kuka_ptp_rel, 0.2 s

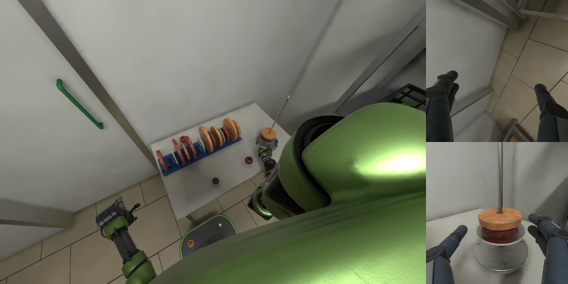R joints 66 3 58 104 -62 -35, 421 -650 96, 68 -74 0, -73 -67 7, 105, tips 0 -61 146, 12 61 147, -12 61 147. L joints 16 -13 103 0 -91 0, 448 327 43, 60 18 -78, -75 -21 -63, 126, tips 0 75 145, 12 -74 147, -12 -74 147. Torso joints 647. Base. Head -29 56. Camera 94 -34 922, 50 -27 -83, -48 -88 0

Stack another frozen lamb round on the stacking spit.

R: PTP_REL {A1 1.10, A2 -3.27, A3 6.58, A4 -9.27, A5 -2.36, A6 1.33}
R: GRIP(123.7)
R: SET_thumb({thumb_x 0.0, thumb_y -5.1, thumb_z 0.0})
R: SET_index({index_x 0.0, index_y 5.2, index_z -0.2})
R: SET_middle({middle_x 0.0, middle_y 4.4, middle_z -0.1})
L: PTP_REL {A1 0.01, A2 0.05, A3 -0.06, A4 0.00, A5 0.00, A6 -0.01}
